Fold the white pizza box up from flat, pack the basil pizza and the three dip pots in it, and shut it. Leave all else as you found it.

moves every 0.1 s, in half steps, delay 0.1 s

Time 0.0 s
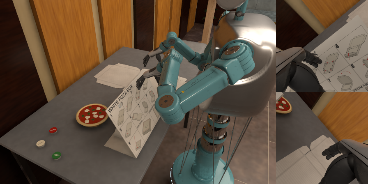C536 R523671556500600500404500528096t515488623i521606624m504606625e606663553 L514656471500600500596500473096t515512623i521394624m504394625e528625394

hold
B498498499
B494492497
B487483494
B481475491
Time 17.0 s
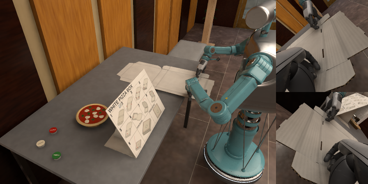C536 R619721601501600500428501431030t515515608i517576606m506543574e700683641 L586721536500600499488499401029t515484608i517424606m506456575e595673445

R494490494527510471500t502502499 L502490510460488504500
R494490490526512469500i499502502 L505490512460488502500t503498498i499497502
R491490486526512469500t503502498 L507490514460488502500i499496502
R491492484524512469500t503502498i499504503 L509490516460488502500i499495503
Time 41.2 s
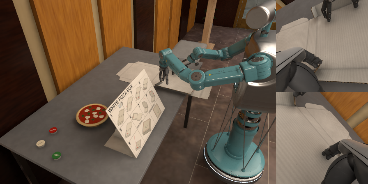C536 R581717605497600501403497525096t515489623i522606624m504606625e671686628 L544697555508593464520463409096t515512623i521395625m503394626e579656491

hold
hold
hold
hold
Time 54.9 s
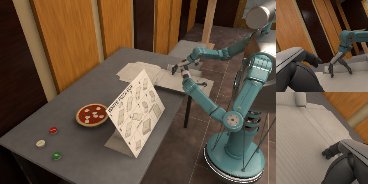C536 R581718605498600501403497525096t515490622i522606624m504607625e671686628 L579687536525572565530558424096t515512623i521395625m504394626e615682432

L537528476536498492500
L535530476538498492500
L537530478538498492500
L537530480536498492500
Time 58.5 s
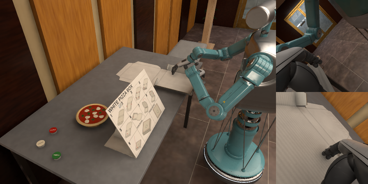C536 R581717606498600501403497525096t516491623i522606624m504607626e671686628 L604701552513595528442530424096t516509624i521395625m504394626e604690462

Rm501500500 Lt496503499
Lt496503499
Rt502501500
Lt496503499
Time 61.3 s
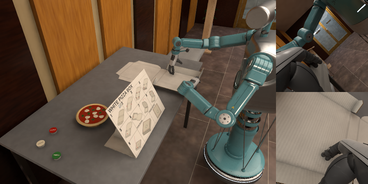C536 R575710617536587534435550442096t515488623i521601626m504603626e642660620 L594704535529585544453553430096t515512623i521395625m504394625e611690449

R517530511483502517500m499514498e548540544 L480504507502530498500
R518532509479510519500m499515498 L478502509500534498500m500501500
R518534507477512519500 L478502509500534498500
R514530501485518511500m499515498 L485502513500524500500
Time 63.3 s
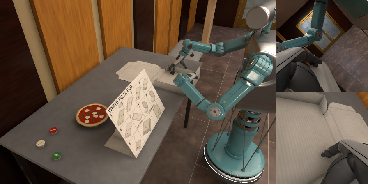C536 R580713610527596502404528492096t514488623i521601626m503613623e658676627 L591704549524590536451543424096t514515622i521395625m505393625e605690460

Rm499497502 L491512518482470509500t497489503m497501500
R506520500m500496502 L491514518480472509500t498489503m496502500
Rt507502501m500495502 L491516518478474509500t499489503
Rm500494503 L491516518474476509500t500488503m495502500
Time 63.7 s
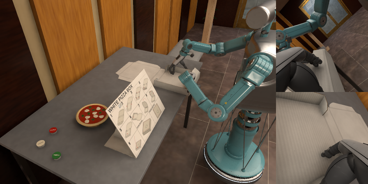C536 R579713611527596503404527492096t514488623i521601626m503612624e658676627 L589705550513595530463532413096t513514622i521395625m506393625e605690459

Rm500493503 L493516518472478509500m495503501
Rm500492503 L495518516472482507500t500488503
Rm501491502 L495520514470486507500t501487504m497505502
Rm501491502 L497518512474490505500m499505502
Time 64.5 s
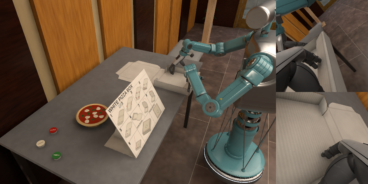C536 R579713611527596503404527492096t516487623i521601626m503609625e658676627 L587708553501600505479505402096t515514622i522390623m502395626e600687465

Lt500484504m503499500
Rm502489503 Lt500484504i498508503m503499500
L502510506t500484504i499509503
Rt504503501 Li499509503
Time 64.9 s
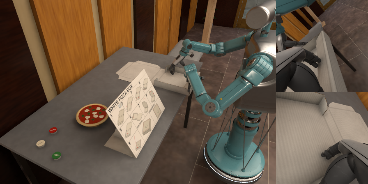C536 R579713611527596503404527492096t516487623i521601626m504606625e657676627 L587709553501600504479505402096t516514622i521391623m504393625e600687465

R510512500t501504502i500501500m500496501 Lt499484504i499510503
R514496503t500509503i500497501
R516476503t500518504i500492502m500494500 Li500510503
R514458495t501527504i500484503m500492500 Li501510503m500501500
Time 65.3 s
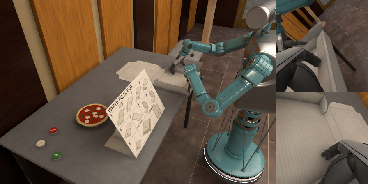C536 R581712611530595502405530492095t514491624i521600626m504602626e658675628 L587709553501600504479504402096t516512623i520392623m505392625e599687466

R511452487500502498500t502528503i499483503m500491501 Li501511504
R513458483498506498500t502524501i499486501m500491500
R509476488t501514499i500490499m500493500 Lm499501500
R504492496t500504499i500496498m500496499 Lt499489502i502512503
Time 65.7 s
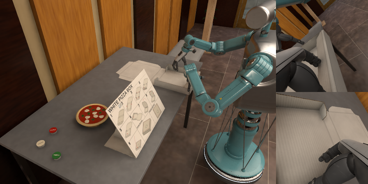C536 R584703609530595501405530494050t516521628i520581629m504592626e657674629 L587709553501600504479504402096t516509624i520393623m505393625e599687466

R500500500t499473497i501519497m500507499 Li502512503
Rt499488497i501503497m500490499 Lt499490502
R500500500t499488498i501504498m500495500 L500500500500500500500i502512504
Rt500494498i500502499m500499500 Lt498491502
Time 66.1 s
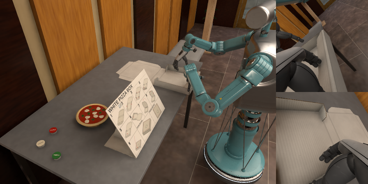C536 R584703608531595501405531495064t515509626i521586626m504588625e657673629 L587708553501600504480504402096t516509624i520394624m504394625e599687466

Rt500487499i500513500m500511500 Lt498494501
Rt500487500i500512500m500512500 Lt499496500i501508502
Rt500491500 Lt499497500
Lt499498500i501506501
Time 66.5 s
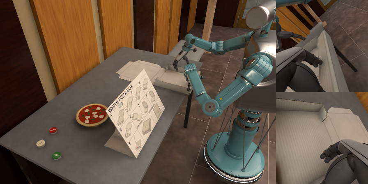C536 R584702608531595501405531495084t515497625i521597626m504596626e657673629 L587708554501600505480506402096t515507624i521398626m504394625e599687466

Lt499499500i501503501
Lt500500499i501501500
Li501500500
R500500500 L504512498494502500500i501500499
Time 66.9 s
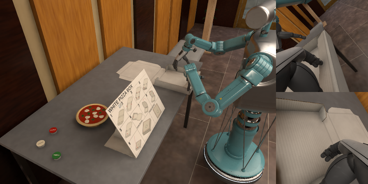C536 R584702608531595501405531495088t515495625i521597626m504598626e657673629 L587708554501600505480506402096t514507623i521400626m504394625e599687466

R502496498500502502500 L508518496492504500500t501499500i501499499
R510494492498506502500 L508518496492504500500t502499501i501498499
R519494481496512502500t500508501i500496501m500498500 Li501497499
R527498475494518502500t500502500i500498500 Li502496499
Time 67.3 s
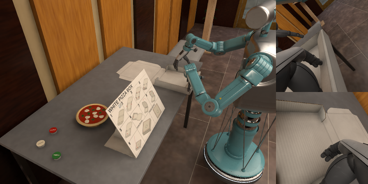C536 R586701606530596498404530498086t515496625i521597626m504598626e658675629 L587709554501600503478503402096t515508623i521399626m504394625e599687466

R529500473492522500500t500503500i500497500m500496500 L504510498496500500500i502496498
R529504471492522500500t500501499m500496500 Lt501499500i502496498
R529504471492522500500t500503500i500497500m500495500 Lt500503500i502497499
R531504470492522500500t500503500m500495500 Lt500503500i501497499
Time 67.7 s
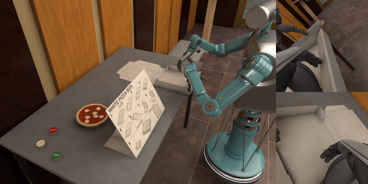C536 R592702599527595488405529512078t515500625i521594626m504593626e663680628 L587710553501600502478502402096t516508623i521395625m504394625e599687466

R531504470492522500500t500504500i500497500m500495500 Lt500504499
R529504471492522502500i500492500m500495500
R529504471494522502500t500504500i500492500m500495500e518518495
R531504470492522500500t500503500i500491500m500495500e516508503
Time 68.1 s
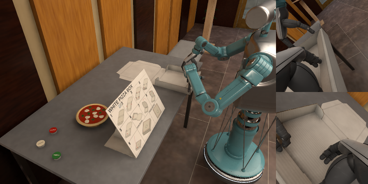C536 R599702593523595479408528526067t515504625i521586626m504587626e667685626 L587710553501600502478502402096t516512623i521394624m504394625e599687466

R531504470492522500500t500504500i500497500m500495500e516502509
R529506471492520500500t500509500i500497500m500495500e517500511
R527506473494518502500t500509500i500496500m500495500e515500513 Lt500500501
R521512479496514504500t500509500m500495500e516504509
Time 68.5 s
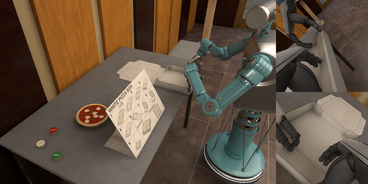C536 R605703586518594471412529539054t515512625i521581626m504581626e671685629 L587710553501600502478502402096t516512622i521394624m504394625e599687466

R513522489500508508500t500504500i500495500m500495500e522510505
R506526496502502508500t500503500i500494500m500494500
R504526498502500508500t500503500i500494500m500495500 Li501500500
R502522498502500506500t500504500i500494500m500494500
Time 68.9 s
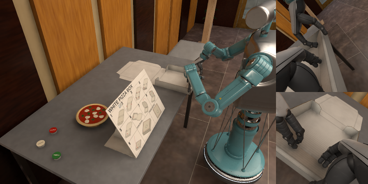C536 R606708585511595471412523542043t515517625i521575626m504574625e675687629 L587710553501600502478502402096t516512623i521394624m504394625e599687466

R504522498502500504500t500504500i500495500
R506522498t500505499i500495499m500495500 L500490498
R506522498t500505499i500496499m500501500 L498474496i499499499
R508520498t500505500i500495500 L496464494
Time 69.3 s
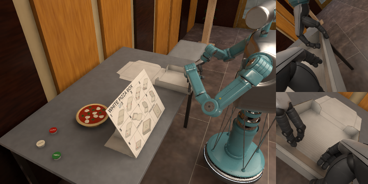C536 R607711584509596472412520543033t515521624i521568625m505569625e678689629 L587708553501600501478501402096t516512623i522395625m504394625e598687467

R506518498t500506499i500496499m500499500 L498464492498502500500
R506516498 L498470492498504500500i500497499
R508514496 L500476492498506500500
R508512496 L502484492496508502500
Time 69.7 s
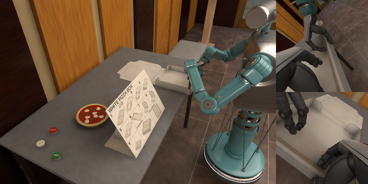C536 R608714584509596472412520543028t515525624i521565624m505570625e679690629 L587701551500600500476500403096t516512623i521396625m504394625e596684467

R508510498500500500500 L506490492494510502500
R508510498 L508496492494512502500
L506496492494512502500
L506496492494512500500
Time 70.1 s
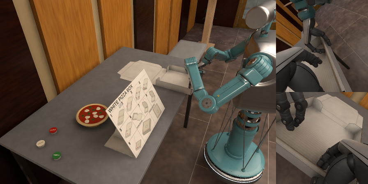C536 R609715583508596472412520543027t515525624i521565624m505569625e681690629 L588700549498600496468496405096t516512623i521395625m504394625e594682468

L506496492494512500500
L508494494494512502500
L508494492494512502500
L508496492494512502500
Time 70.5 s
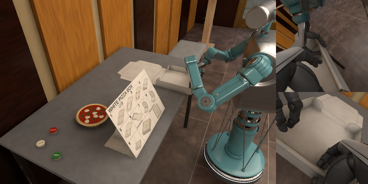C536 R609715583508596472412520543027t515525624i521565624m505569625e681690629 L590699547497600492460491409096t516512623i521395625m504394625e592680469

L505498490494512502500
L509498488496510500500
L511502481496508500500
L515506477
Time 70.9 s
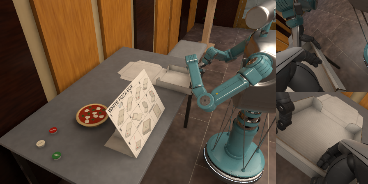C536 R609715583508596472412520543027t515525624i521565624m505569625e681690629 L591698544495599489453488413096t516512623i521395625m504394625e591680468

L517510475
L513516477
L509524484
L505532490
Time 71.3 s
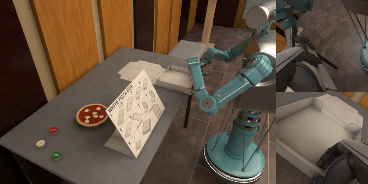C536 R609715583508596472412520543027t515525624i521565624m505569625e681690629 L594702540495599489453488413096t516512623i521395625m504394625e594681463

L502536496
L500528498
L500514500
hold
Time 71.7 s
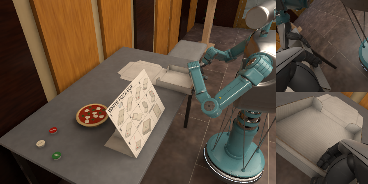C536 R609715583508596472412520543027t515525624i521565624m505569625e681690629 L595707539495599489453487413096t516512623i521395625m504394625e596683461

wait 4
L502498500
L502496500
L502498500
hold
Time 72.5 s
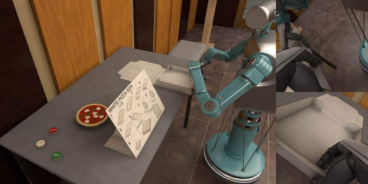C536 R609715583508596472412520543027t515525624i521565624m505569625e681690629 L595707539495599489453487413096t516512623i521395625m504394625e596683461

hold
hold
hold
hold
hold
hold
hold
hold
hold
hold
hold
hold
Rm500499500
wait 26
Rm500498499
hold
hold
Rt501505499i500497500m500497499
Rt501506499
Rt501507499i500496500m500496500
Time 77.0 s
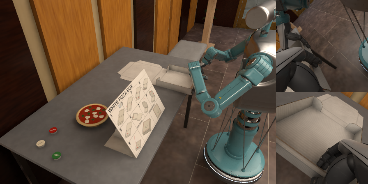C536 R609715583508596472412520543026t515526623i521564625m505568624e681690629 L595707539495599489453487413096t516512623i521395625m504394625e596683461

Rt501508498i500496499m500496499
Rt501509498i499495499
Rt501510498i499494499m500496499
Rt501511498i499493498m500496499
